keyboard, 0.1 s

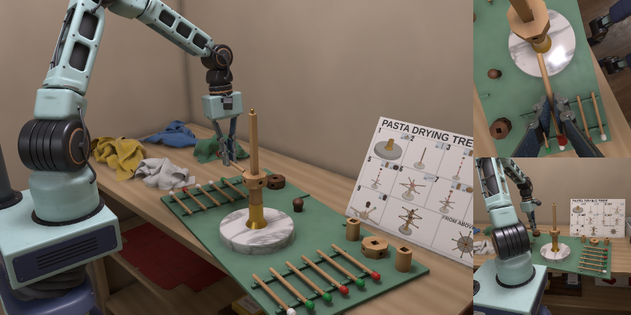R -45 512 1245, 7 99 -11, -88 0 -48, 8. Base. Camera 700, -2 38 93, 100 5 0

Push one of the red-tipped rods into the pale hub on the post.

> s1 x8
